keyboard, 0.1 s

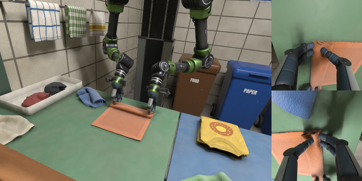R -77 445 777, -5 99 -13, 36 14 92, 14, tips 0 -17 146, 12 13 147, -12 15 147. L 116 446 703, -5 99 -13, -36 -14 -92, 17, tips 0 19 145, 12 -15 147, -12 -15 147. Base. Camera 1273, 4 43 90, 100 -8 0

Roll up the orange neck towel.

R> r1 s1 i1 x9 thumb 0 1 0 index 0 -2 0 middle 0 -1 0 L> i1 l1 x17 index 0 1 0 middle 0 1 0
